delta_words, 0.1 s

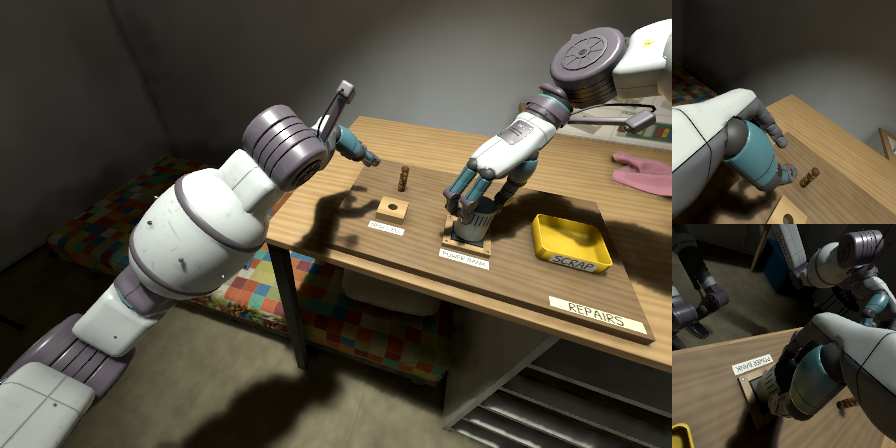R 271 339 399, 0 100 -1, -95 -1 -30, 49, tips 22 23 153, 30 93 155, 6 93 155. L 60 287 515, 74 57 35, 43 0 -90, 15, tips 21 -33 153, 23 -83 155, 8 -54 93. Base. Camera 435, 0 69 73, 100 0 0

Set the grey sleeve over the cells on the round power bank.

R down 1 away 1 tipaway 0 open 1t500500500i500500500m500501500 L down 1 away 1 tipaway 0 close 1t500500500i500500500m500500500 B500500500
